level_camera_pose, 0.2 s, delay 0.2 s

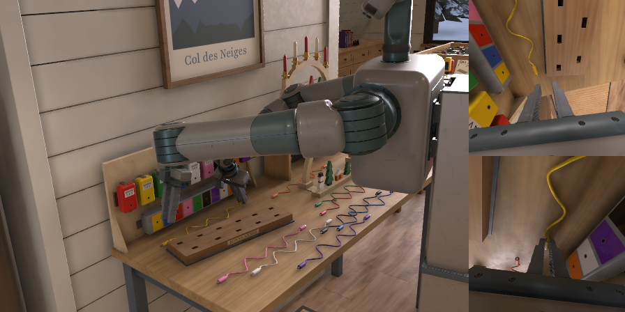R -8 761 1700, 24 86 44, -83 -5 55, 11. L -246 667 1377, -19 97 -17, 67 0 -74, 26. Base. Camera 784, -2 32 95, 100 5 0
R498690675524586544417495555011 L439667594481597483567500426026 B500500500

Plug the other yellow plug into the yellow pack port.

R514681676535587535431498573000 L445674608481597482567500426026
